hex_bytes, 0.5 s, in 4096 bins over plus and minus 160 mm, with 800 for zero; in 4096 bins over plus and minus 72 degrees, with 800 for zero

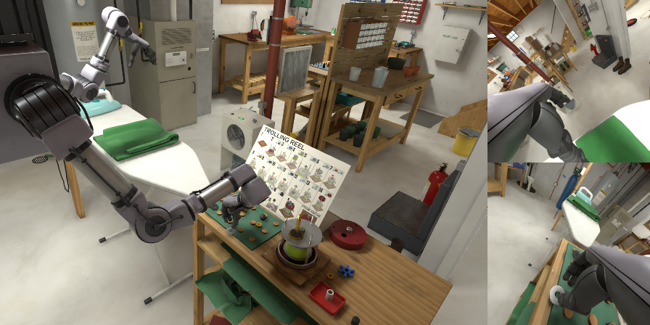R 8 762 871, -1 100 0, -55 -1 84, 23, tips 15 28 124, 22 66 125, 5 66 125, -11 40 67, -27 38 60. L -438 390 1496, 0 100 0, -73 0 -68, 96, tips 15 12 123, 26 -105 124, 5 -106 125, -16 -106 122, -40 -102 103. Base. Camera 805, 4 51 86, 100 -7 0

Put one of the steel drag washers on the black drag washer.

7FB7F892B8087F9801C35800800800800800800800800800800800800800800800800800800800800800000800800800800800800800800800800800800800800800800800800
